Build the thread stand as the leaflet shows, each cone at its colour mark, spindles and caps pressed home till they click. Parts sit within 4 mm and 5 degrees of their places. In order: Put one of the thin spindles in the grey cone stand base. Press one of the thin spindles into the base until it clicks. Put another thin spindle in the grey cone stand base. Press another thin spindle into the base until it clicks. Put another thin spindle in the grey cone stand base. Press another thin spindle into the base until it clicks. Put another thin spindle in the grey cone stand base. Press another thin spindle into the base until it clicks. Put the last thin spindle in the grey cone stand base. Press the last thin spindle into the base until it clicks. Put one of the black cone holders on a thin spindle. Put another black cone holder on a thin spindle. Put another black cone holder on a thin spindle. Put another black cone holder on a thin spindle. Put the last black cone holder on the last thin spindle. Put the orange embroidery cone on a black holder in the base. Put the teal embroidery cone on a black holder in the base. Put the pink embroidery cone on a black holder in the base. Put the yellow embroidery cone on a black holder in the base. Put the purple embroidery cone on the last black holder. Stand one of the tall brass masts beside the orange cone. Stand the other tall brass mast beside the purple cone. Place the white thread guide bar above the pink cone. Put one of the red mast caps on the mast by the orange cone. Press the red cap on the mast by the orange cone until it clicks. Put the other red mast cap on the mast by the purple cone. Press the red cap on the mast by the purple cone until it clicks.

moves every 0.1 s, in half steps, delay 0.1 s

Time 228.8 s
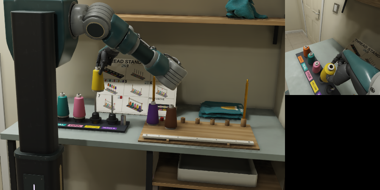C515 R449584670469594487460500592024t515519624i516570626m507545563r490543556l478542551e527571599

hold
hold
hold
R500520500500500502500
R502544501501500506500
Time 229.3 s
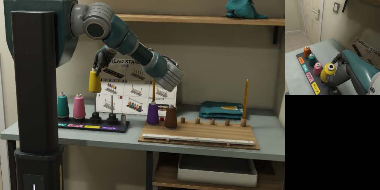C515 R447586670468594487461500592024t515519624i516570626m507545563r490543556l478542551e525572600

R502566500
R500578500
R498582500
R498576499
R498564499t502515497i501485496
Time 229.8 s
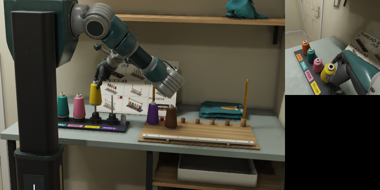C515 R447603671466593487461498592024t515519624i516570626m507545563r490543556l478542551e524577592

R498552499
R498542499
R498532499
R498516499
R498504499
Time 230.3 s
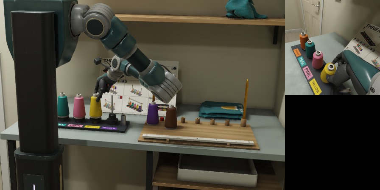C515 R447617671466593487461498592024t516519624i514570625m507545563r490543556l478542551e522581589

hold
hold
Rt501512498i502489498
R498500499t500504499i501496499
Rt500499500i500501500
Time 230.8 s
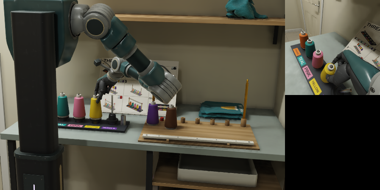C515 R447618671466593487461498592024t516519624i515570625m507545563r490543556l478542551e522581588

R498496499t500499500i500501500
R500492498t500499500i500502500
R502486500500502500500t500498500i500502500
R510480500500508500500t500495500i500507500m500499502r500499501l500499501
R520474497500516500500t500490500i500512500m500499505r500499502
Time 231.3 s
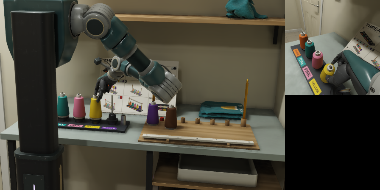C515 R448616671466593488462498593029t516516624i515573625m507545563r490543556l478542551e522581589

R535472493500522500500t499486500i500516500m500498507r500498506l501498505
R550472492500528500500t499490500m500499507r500499504l501499504
R567474486498532500500t500496500m500500506r500499506l501499506
R578474481498536499500r500499505e535468442
R589478476500536498500l500499504
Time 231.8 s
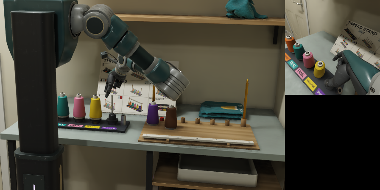C515 R461609669463593496485499599049t515503624i514590626m507543572r490541563l479539557e528576581

R594486473500536498500m500500501l500500502
R598494472500536498500r500500501
R596498473500536500500
R598504478500536498500
R597508483498536499500
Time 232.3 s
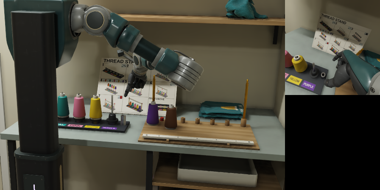C515 R487606663464593508519499598049t515503625i514590626m507543574r490540566l478539560e537562563

R593512494498536499500
R585516504500536498500
R569518520500538498500
R551520533498538499500
R535520541498534499500
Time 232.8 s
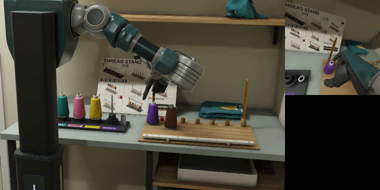C515 R510610665469593518550500586049t515503625i514590626m507543574r490540566l478539560e537560554

R524520539500530498500
R512518532500526498500
R505516521500522498500
R500508510
hold
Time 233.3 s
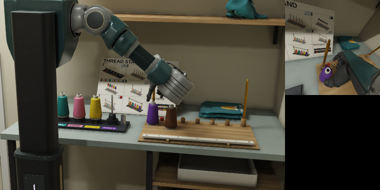C515 R515615673475594524569500573049t515503625i514590626m507543574r490540566l478539560e530574562

R498498499500502500500
hold
hold
R494514499t500502500i501498500
R492528502t500504500i501496500
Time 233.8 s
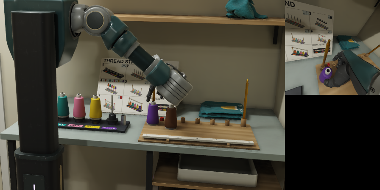C515 R515615674476594524571500571049t515503625i514590626m507543574r490540566l478539560e529575563

R494536501i500496500
R496536501t500504500i500495500
R496534499t500504500i500495500
R498528499t500504500i500495500
R498516499t500504500i500495500
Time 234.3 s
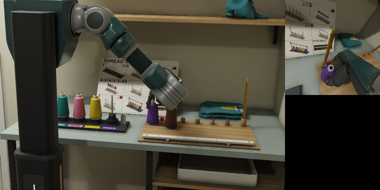C515 R514625674475594524570500571040t515509625i515583626m507543574r490540566l478539560e525579563

Rt500504500i500495500
Ri500495500
Rt500503500i500495500
Rt500504500i500495500
Rt500504500i500495500
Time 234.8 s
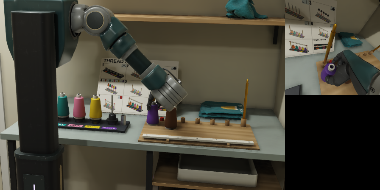C515 R514626674476594524570500571031t515514624i515575626m507543574r490540566l478539560e524580563

Rt500504500i500495500
Rt500505500i500495500
Rt500503499i500497499
Rt500508499i501492498m500500498r500500498l501500498
Rt501514498i502486497m500500497r500500497
Rt501515498i502486497m500500497l501500497
Rt501515498i502485497m500500497r500500497
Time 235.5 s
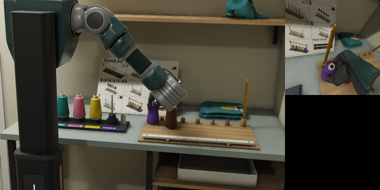C515 R514626674476594524570500571026t515517624i515571625m507543573r490540565l479539559e524580563

Rt501515497m500500497r500500497l501500497
Rm500500497r500500497
Rm500500497r500500497l500500498
R497488495500496500500m500500497r500501497l500500498
R494478491500492500500
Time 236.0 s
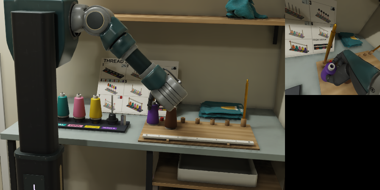C515 R514626674476594524570500571025t515518624i516571626m507544567r490540560l479539555e524580563

R485470479502486500500i501485496m500500497r500501498l500501498
R474464467502480500500
R461452458500472498500
R449440459500468498500m500501499r499501499l500501499
R441430467500466500500e543428492
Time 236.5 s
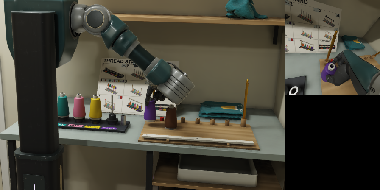C515 R509618668473594520559500581025t515518624i515570625m507544564r490541557l479540552e531571558

R437424478500466502500e543428506
R440418490500464500500r500501499l500501499
R441414502500464500500
R436416507500464500500
R430424509500464500500
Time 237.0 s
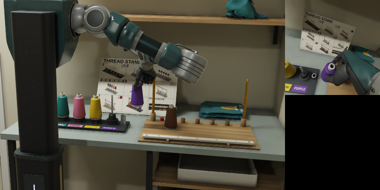C515 R494598663468594511531499595025t515517624i515570625m507545563r490542556l478542551e541554561

R424440510500466500500
R418456511500466502500
R420476511500468502500
R429492511500472500500
R447504509500476500500
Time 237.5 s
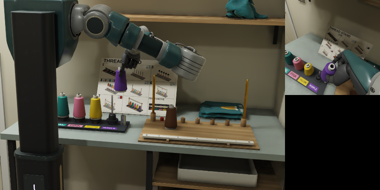C515 R475584666466594501500499600025t515517624i515570625m507545563r490543556l478542551e540558577

R465508507500482500500
R482506502500490502500
R491500498500496502500
hold
R498498499
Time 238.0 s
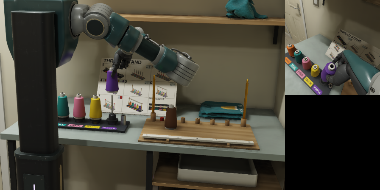C515 R466586668466594495486500599025t515517624i515570625m507545563r490543556l478542551e536563583

hold
hold
hold
R498500499
hold
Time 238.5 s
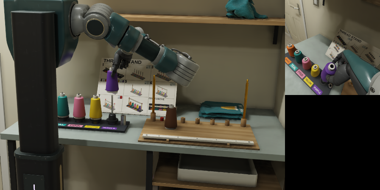C515 R467586668466594496486500599025t515517624i515570625m507545563r490543556l478542551e536563583

hold
hold
R500520498
R499544496500500502500
R499568496
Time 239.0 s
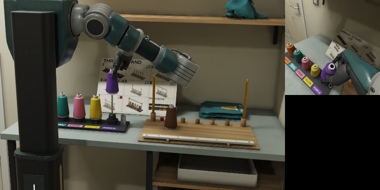C515 R467589668466594496486500599025t515517624i515570625m507545563r490543556l478542551e536564583

R500582498
R498584499
R498576499
R498564499
R498554500
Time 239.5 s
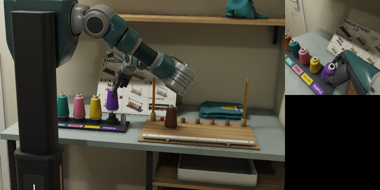C515 R467609667465594495486500599025t515517624i515570625m507545563r490543556l478542551e533570577

R498542499
R498530499
R500516498
hold
Rt499515498
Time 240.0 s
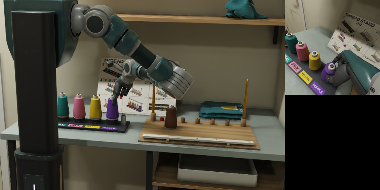C515 R467618667465594496486499599025t515517624i515570625m507545563r490543556l478542551e531573575

R498498499
Rt500512499i502489498
R498500499t501504499i501496499
R498500499t501500500i500501500
Rt501499500i499501500
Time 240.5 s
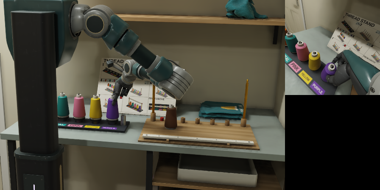C515 R467618667465594496486499599026t514517624i515571625m507545563r490543556l478542551e531573575

R498496499t501498500i500502500
R500492498t501498500i500502500
R501486498t500495500i500507500m500500502r500499502l500499501
R510478500502496500500t500492500i500511500m500499506r500497503
R521468501501490498500t500495500m500498507r500498506l501498505
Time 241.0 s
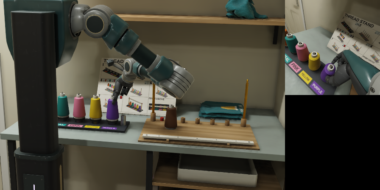C515 R468617667465594496485499599033t515513625i515577625m507544564r490542557l478541551e531572575

R540458503501486496500t500498500m500499507r500499504l501499503
R557452507501482496500m499500505r500500503l501499506
R568444518503480495500r500500502
R573438530503478495500m500501502r500500502l500499504
R573436538501478496500r500500502l500500502
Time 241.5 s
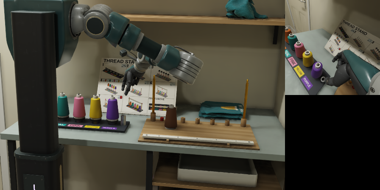C515 R482605670470595492471498596040t515509625i515584625m506543573r490540563l479540558e539560577

R572442544501476496500r500500502l500500501
R577452547503476497500r500500502
R581464546503476497500r500500502
R578478543503476495500
R569494539503476495500
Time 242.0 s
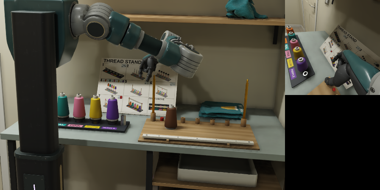C515 R502593681474596488453498588040t515509625i515584625m506544574r490540565l478539559e540556587

R555514532503476497500
R541532525502478500500
R529550518502480500500
R519560512502480500500
R509554504501482498500
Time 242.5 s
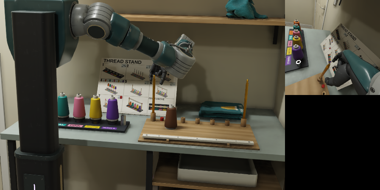C515 R517600690478596485435497576040t515509625i515584625m506544574r490540566l478539559e534559600

R500536500501488498500
R497518497500494498500
hold
hold
hold
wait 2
